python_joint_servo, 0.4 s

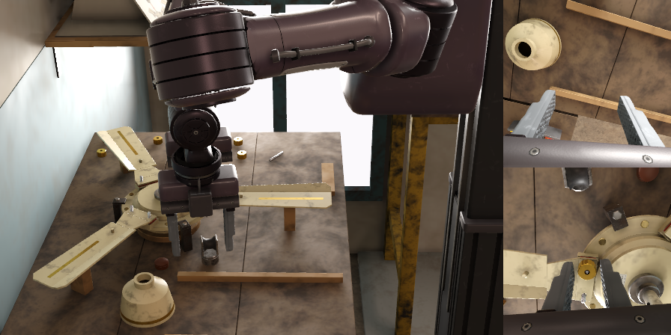R joints 97 19 -126 109 -56 -5 -104, 376 -71 79, 0 0 -100, 98 19 0, 28. L joints 105 45 -124 128 -64 -6 -91, 346 170 143, 0 -1 -100, -98 -18 0, 67. Torso joints 802. Base. Camera 196 1172 861, 6 -86 -50, -100 -5 -3
right.servo_j([1.692, 0.325, -2.206, 1.909, -0.971, -0.080, -1.811])
right.gripper.move(0.028)
left.servo_j([1.833, 0.778, -2.169, 2.236, -1.123, -0.104, -1.583])
left.gripper.move(0.067)
torso.move(0.802)
base.move(0.000, 0.000, 0.000)

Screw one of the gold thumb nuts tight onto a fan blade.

right.servo_j([1.741, 0.293, -2.261, 1.917, -0.914, -0.044, -2.433])
right.gripper.move(0.011)
left.servo_j([1.838, 0.780, -2.166, 2.239, -1.127, -0.100, -1.580])
torso.move(0.800)
